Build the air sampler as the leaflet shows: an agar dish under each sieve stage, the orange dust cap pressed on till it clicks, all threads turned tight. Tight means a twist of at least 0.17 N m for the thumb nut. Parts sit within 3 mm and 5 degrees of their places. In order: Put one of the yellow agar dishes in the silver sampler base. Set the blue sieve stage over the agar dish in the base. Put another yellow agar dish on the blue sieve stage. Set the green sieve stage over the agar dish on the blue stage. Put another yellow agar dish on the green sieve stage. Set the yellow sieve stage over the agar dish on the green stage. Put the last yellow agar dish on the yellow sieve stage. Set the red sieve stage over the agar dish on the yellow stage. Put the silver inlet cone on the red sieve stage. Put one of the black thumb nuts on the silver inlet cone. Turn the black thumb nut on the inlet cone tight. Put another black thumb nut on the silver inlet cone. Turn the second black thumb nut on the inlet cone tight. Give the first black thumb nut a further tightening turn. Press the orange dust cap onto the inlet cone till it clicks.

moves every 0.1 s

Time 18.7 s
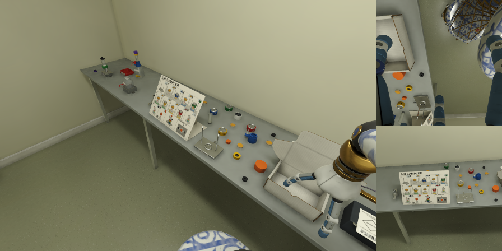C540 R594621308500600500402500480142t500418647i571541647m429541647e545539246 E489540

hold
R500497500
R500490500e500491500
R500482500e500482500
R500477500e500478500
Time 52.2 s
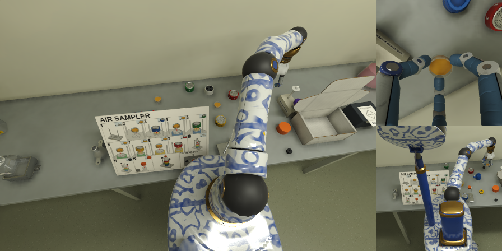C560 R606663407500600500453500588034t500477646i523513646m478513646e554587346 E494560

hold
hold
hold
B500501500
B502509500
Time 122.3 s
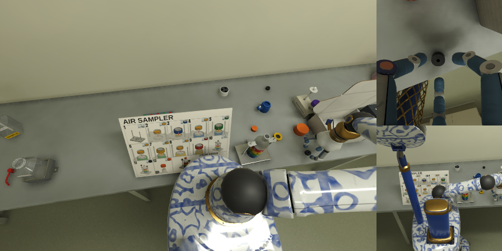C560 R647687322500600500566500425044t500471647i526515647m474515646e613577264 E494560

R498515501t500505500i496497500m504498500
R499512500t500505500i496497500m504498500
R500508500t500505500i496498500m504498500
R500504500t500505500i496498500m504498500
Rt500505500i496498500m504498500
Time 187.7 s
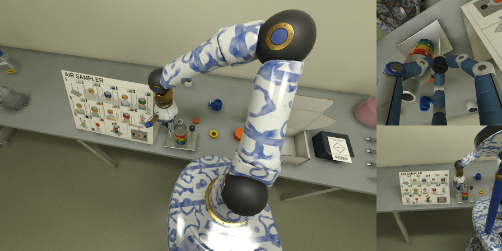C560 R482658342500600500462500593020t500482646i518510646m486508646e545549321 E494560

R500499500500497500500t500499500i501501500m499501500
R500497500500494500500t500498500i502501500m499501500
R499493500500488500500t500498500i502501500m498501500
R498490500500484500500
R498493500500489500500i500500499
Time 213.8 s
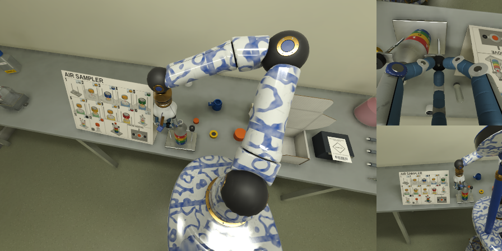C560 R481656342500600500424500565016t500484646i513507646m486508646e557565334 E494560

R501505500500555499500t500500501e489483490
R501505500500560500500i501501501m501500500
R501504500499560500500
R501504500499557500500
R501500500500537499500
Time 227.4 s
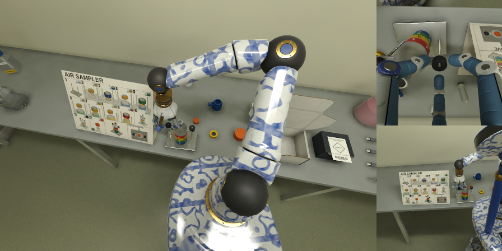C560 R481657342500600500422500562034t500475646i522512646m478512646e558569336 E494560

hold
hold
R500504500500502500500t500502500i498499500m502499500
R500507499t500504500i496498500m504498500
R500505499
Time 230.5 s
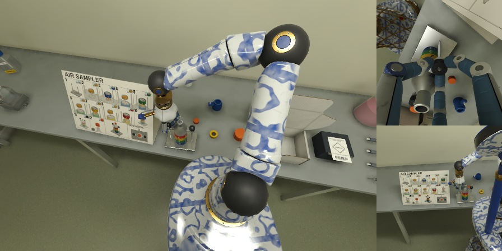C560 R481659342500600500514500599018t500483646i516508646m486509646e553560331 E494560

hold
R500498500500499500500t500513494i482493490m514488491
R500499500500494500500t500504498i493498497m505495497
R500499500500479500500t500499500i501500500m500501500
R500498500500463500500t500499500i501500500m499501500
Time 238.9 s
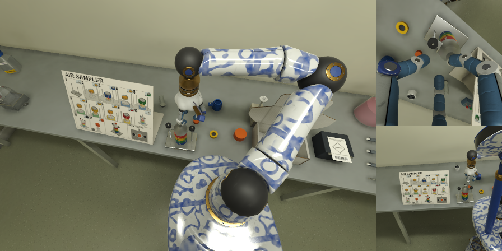C560 R503638338499600500400499503035t500475647i522513646m478513647e584577327 E494560

R510527498500469499500e508506497
R507532499500471500500e506506499
R504531499500482500500e501500499
R501525499e497493498
R500514500e497493498
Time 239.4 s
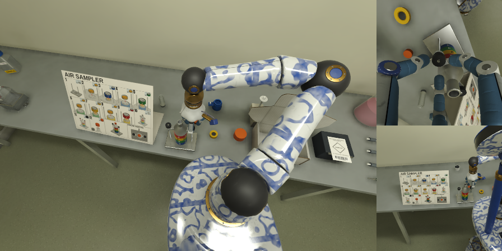C560 R507654337500600500407500464035t500475647i522513646m478513647e586578326 E494560

hold
R501500500
hold
R500501500t500503500i498499500m502499500
R500506500t500505500i496498500m504498500
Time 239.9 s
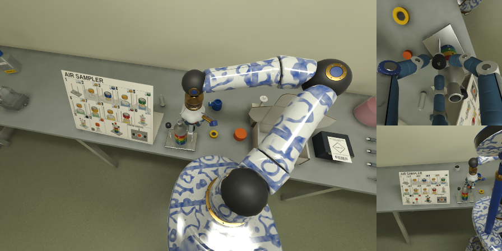C560 R507655338500600500407500464034t500475647i522513646m478513647e586577326 E494560

R500511500t500505500
R499510500t500505500i496498500m504497500
R499506500500501500500t500505500i496498500m504497500
R500502500t500503500i496498500m504497500
R500500500500502500500t500499500i496498500m502499500
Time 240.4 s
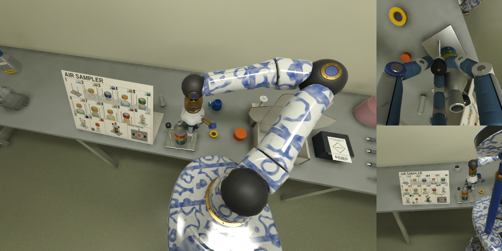C560 R506659338500600500406500465022t500481647i516510646m483510647e585578327 E494560

R500500500500507500500t500502499i500499500
R500500500500512500500t500509496i492495496m510494495
R500500500500514500500t500516493i484491491m517489490e500498499
R500500500500513500500
R500500500500513500500i484493491
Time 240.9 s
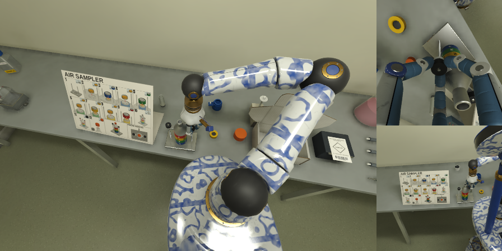C560 R507659338500600500401500484019t500483646i516508646m485511646e584577326 E494560

R500500500500514500500t500513494m514487491
R500500500500514500500
R500500499500513500500t500515493i481493490m516485490
R500500499500514500500t500517492i478493488m517484488
R500499500500514500500t500518491i476493487m519482486e500497499
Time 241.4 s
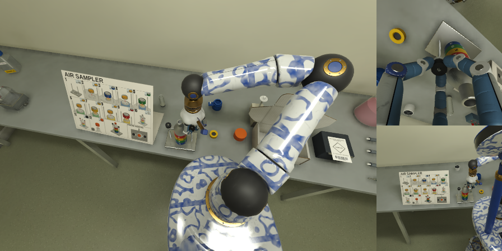C560 R507659338501600500401501510018t500483646i516506646m487511646e583573325 E494560

R500499500500513501500m518481486
R500500500500513501500
R500500499500510500500i475494486m517480486
R500499499500507500500
R500499499500505500500
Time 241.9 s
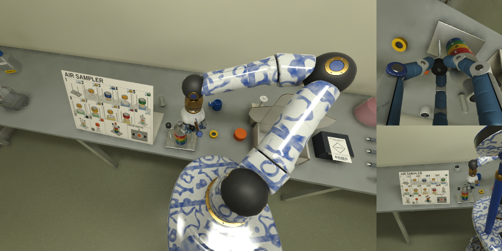C560 R507659338500600500405500530018t500483646i516506646m487511646e583571324 E494560

R500500500500505500500i475495486m516479486
R500500500500505500500
R500499500500505500500i474496486m516478486
R500499500500505500500
R500500500500505500500
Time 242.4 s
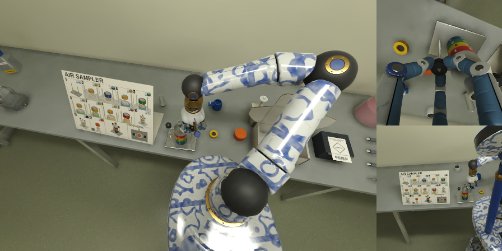C560 R507659338500600500407500538018t500483646i516507646m486510646e582570324 E494560

R500500500500505500500
R500499500500505500500
R500499500500505500500t501518491i474497487m516478486
R500500500500505500500
R500500500500505500500
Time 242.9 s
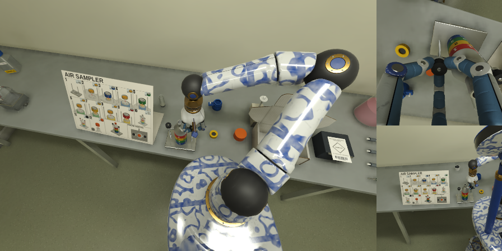C560 R507659338500600500411500545018t500483646i514509646m485508646e581569323 E494560

R500499500500505500500
R500499500500505500500t501518491i476494487m519482486e502502500
R500500500500506501500e502502500
R501500500500506501500
R500500500500505500500t501518491i477493487
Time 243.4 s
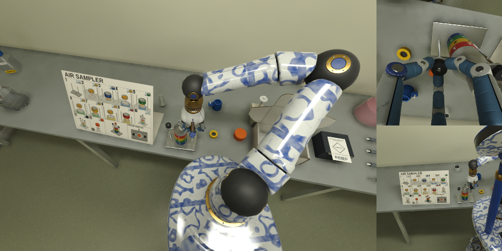C560 R507659338500600500415500553018t500483646i514510646m484507646e582569323 E494560

R500500500500505500500
R500500500500505500500
R500499500500505500500
R500500500500505500500
R500500500500505500500
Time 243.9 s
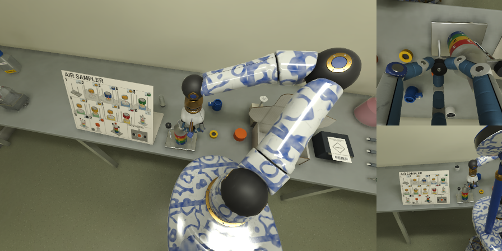C560 R507659338500600500420500560018t500483646i514509646m484508646e581568323 E494560

R500499500500505500500i477492487m520483486
hold
R500500500500502500500
hold
hold
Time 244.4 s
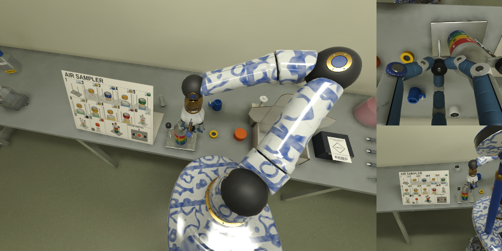C560 R507659338500600500423500563018t500483646i514509646m485508646e581567322 E494560

Rt500509496i488496494m510491494
R500499500500500500500t500501500i499500500m501500500
R500499500500499500500t500499500i501501500m499500500
R500498500t500498500i501501500m498500500
R500494500500499500500t500498499i501501499
R500490499t500498499i501502499m498500499
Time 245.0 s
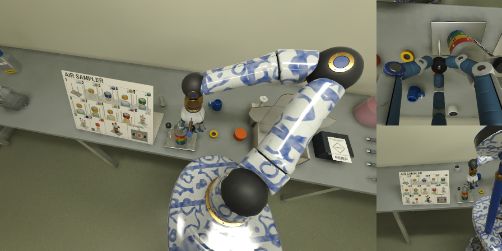C560 R507658338500600500421500562024t500480646i517510646m482509647e581567322 E494560

R500488499500499500500t500492500i507504500m493504500
R500489500
R500494501m495504500
R500498500
hold
hold
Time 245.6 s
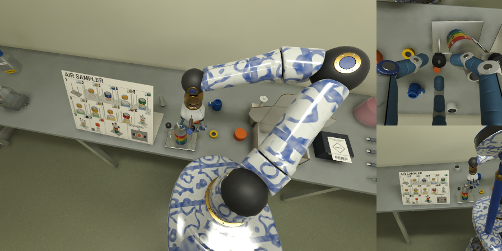C560 R506654338500600500421500561039t500472647i524514646m476514646e581565320 E494560

R500488500t500497500i503501500m498501500e503500497
R500475500500499500500t500492500i507504500m493504500
R501464501
R501461504499499500500e503492489
R502474512499496500500e502500498
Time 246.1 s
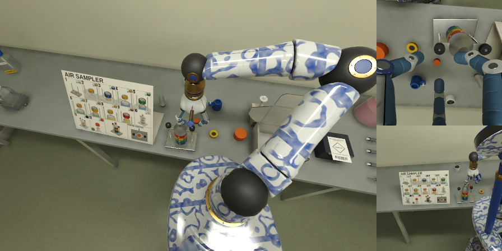C560 R507640339500600500420500560054t500465647i530517646m470517646e583562316 E494560

R504492522500493500500e501508507
R506512533500489500500e500517516
R507528540500485500500e500525522
R508537544501482500500e499531525
R508541542501481500500e499533524
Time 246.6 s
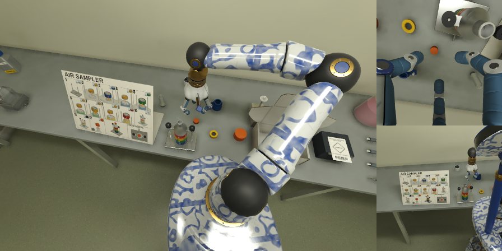C560 R510648356500600499408500540055t500465647i531518646m469518646e584573324 E494560

R507548535501482500500e498534522
R505554525502486500500e494525517
R503556514502492500500e492516513
R501553504e490510511
R500541500e490504508
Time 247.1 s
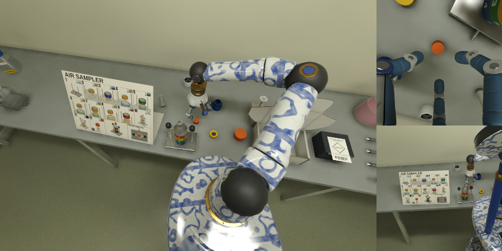C560 R512677368500600499402500520055t500465647i531518646m469518646e580586334 E494560

R500527499501500500500e494503505
R500514499
hold
R500500500
hold
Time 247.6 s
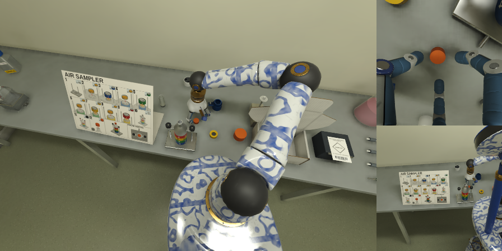C560 R513684368500600500402500520055t500465647i531518646m469518646e579587335 E494560

R500501500t500503500i498499500m502499500
R501506500t500505500i496498500m504498500
R502512499t500505500
R502515499t500505500i496498500m504498500
R501515500t500505500i496498500m504498500
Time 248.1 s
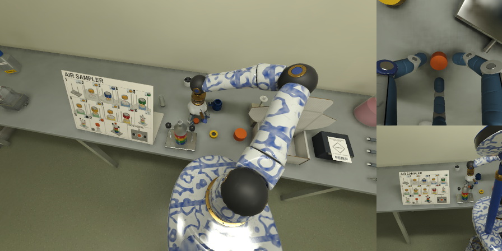C560 R513689368500600500402500520045t500471647i526516646m473516646e579589336 E494560

R501512500t500505500i497498500m504498500e497503503
R500507500t500505500i497498500m504498500e495497502
R500503500t500505500i497498500m504498500e495494501
R500501500t500505500i497498500m504498500e495493500
Rt500505500i497498500m504497500e497495500
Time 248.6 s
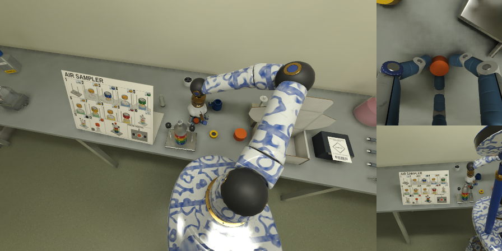C560 R513692368500600500402500520032t500479647i522513646m479513646e576588337 E494560

Rt500505500i497498500m504497500
Rt500505500i497498500m504497500
Rt500500499i496498501m499500500
R500500500t500504498i497498499m504497498
Rt500510495i490494495m512493494
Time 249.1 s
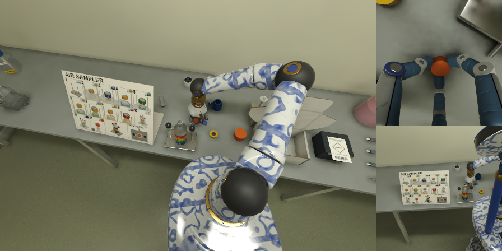C560 R513693368500600500402500520027t500481647i519511647m480512647e576588337 E494560

Rt500513495i488493493m516491493
hold
R500498500t500511495m514491493
R500486500i488493494
R500471500
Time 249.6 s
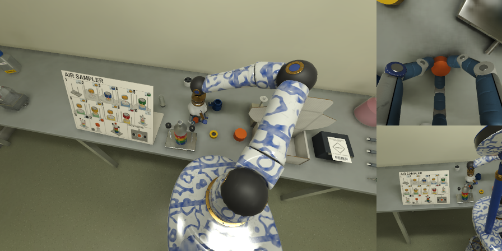C560 R513688368500600500402500520025t500483646i519511646m481512647e577587336 E494560

R500455500
R500442499500501500500t500512495i486492493m515489492
R497436494499506500500t500513494i484491492m517488491
R492437487499511500500t500515493i482490490m519487489
R485442478499516500500
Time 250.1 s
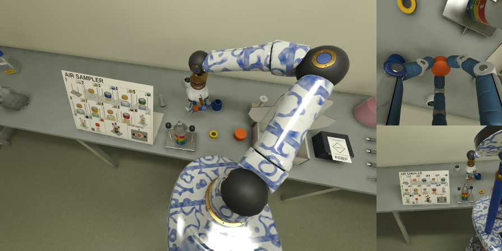C560 R511657364500600501405500531024t500483646i518511646m481511646e577569326 E494560

R479447469499520500500
R474456460499521500500
R471465455499520500500e482470478
R473477459499515500500e483478484
R477489466499511500500e484484490
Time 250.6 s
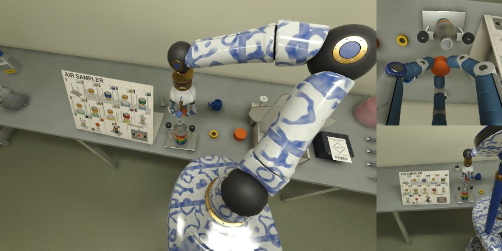C560 R497637343500600501421500561024t500483646i518511646m481511646e569551314 E494560

R486504479
R494515491499502500500
R499512498t500512494i486492493m517489491
R500504500t500510496i489494495m514491493
hold
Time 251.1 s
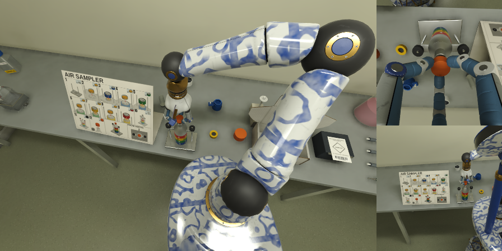C560 R494641339501600500423500564025t500482646i518511646m481511646e565549314 E494560

hold
R501504501t500512494i486492493m516490491
R501508502500500501500t500515493i484491491m518488490
R500509502i483491491m519488489
R500508501
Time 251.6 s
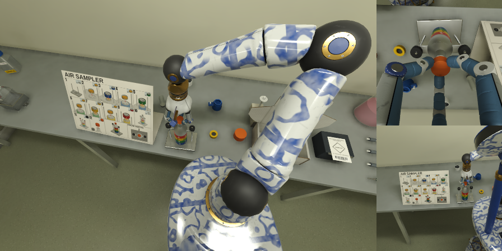C560 R494645340500600500423500564024t500482646i518511646m481511646e565550315 E494560

R500508500
R500507500
R500507499
R500507500t500517491i481489489m521486487
R500504500t500515493i483490491m520487489
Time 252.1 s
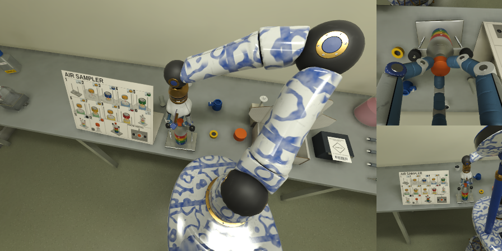C560 R494648339500600500423500564024t500482646i518511645m481511646e564551317 E494560

R500501500m519488489
Rt500517491i481489489m521487487
Rt500515493i483491492m519488490
Rt500518491i480489489m523486487
R500503500t500520489i477487486m525485484
R500506500t500521489i476486485m526484483
R500507501
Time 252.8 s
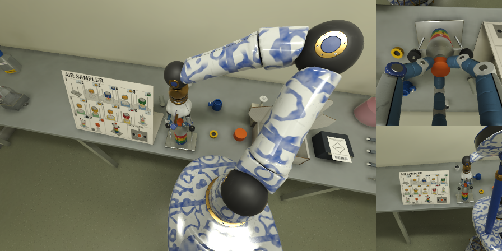C560 R494649340500600500423499564023t500483646i518511645m482511646e564551317 E494560

R500508501i477487486
R500510500
R500511501
R501510501t500521489i477487487m525486485
hold
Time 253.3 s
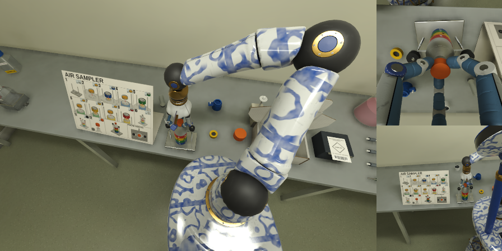C560 R494651340499600500423499564023t500483646i518511644m482510645e563551318 E494560

hold
R500505501
R500501501
R500498501
R500495500
R500495500
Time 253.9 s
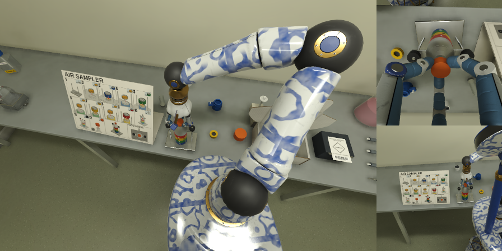C560 R494650339500600500423500564023t500483646i518511645m482510646e564551317 E494560

Ri476486485
hold
hold
R500500500
hold
hold
hold
R500500500
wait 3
R500497500t500515493i482490491m519489490
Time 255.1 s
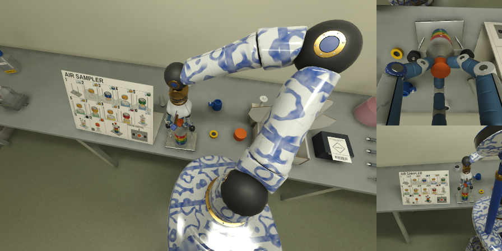C560 R494650339500600500423500564023t500483646i518511645m482510646e564551317 E494560

R500495501500499500500t500504498i495497498m506497498
R500495501t500499500i501500500m499500500
R500493500t500499500i501501500m499501500
R500483500t500499499i501501499m499501499
R500471500500501500500t500499499i501501499m499501499
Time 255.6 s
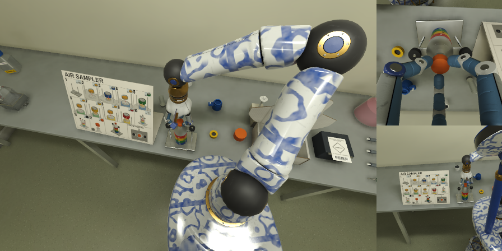C560 R494646340499600500422499563027t500480647i520512646m480511646e565550315 E494560

R500457500t500492500i505503500m495503500
R500448501t500486500i511506501m490506500e506492484
R499454500t500486500i511506501m490506501e504494488
R499469500i507504501e501496493
R499484500e499498497
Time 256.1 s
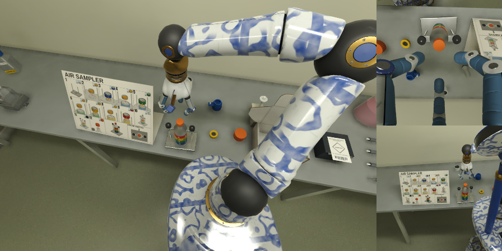C560 R494623340499600500423499564053t500465646i530518646m470517647e567546308 E494560

Re499500500
hold
hold
hold
hold
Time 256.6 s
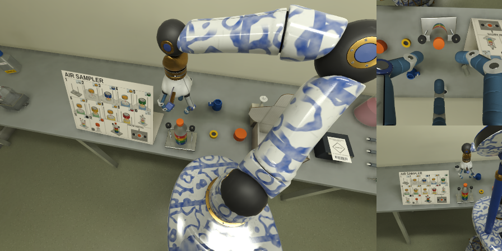C560 R494622340500600500423500564055t500464646i531518647m469518647e567546307 E494560

hold
hold
hold
hold
hold
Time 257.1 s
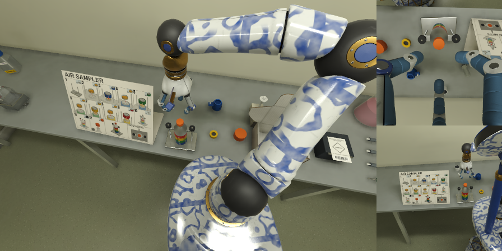C560 R494622340500600500423500564055t500464646i531518647m469518647e567546307 E494560

done
